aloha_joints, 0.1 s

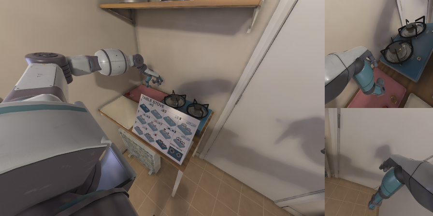R joints 86 64 -81 115 -126 68 -124, 672 -287 245, 0 0 -100, 100 0 0, 119, tips 21 -14 152, 30 130 154, 6 130 154. L joints 103 85 -105 83 110 -46 -32, 618 679 207, 0 1 -100, -94 35 0, 29, tips 24 -24 134, 24 -93 136, 9 -54 93. Torso joints 562. Base. Head 45 42. Camera 96 59 689, 53 53 -67, 71 -71 0
[1.792, 1.489, -1.834, 1.452, 1.925, -0.799, -0.560, 0.25, 0.024, -0.024, 0.134, 0.024, -0.093, 0.136, 0.009, -0.054, 0.093, 1.508, 1.117, -1.419, 2.004, -2.196, 1.180, -2.156, 1.00, 0.021, -0.014, 0.152, 0.030, 0.130, 0.154, 0.006, 0.130, 0.154, 0.562, 0.000, 0.000, 0.000, 0.785, 0.734]

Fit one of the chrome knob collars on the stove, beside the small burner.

[1.749, 1.488, -1.798, 1.298, 2.139, -0.931, -0.927, 0.24, 0.025, -0.024, 0.133, 0.024, -0.093, 0.135, 0.009, -0.054, 0.093, 1.508, 1.116, -1.419, 2.003, -2.195, 1.180, -2.157, 1.00, 0.021, -0.014, 0.152, 0.030, 0.130, 0.154, 0.006, 0.130, 0.155, 0.562, 0.000, 0.000, 0.000, 0.785, 0.734]
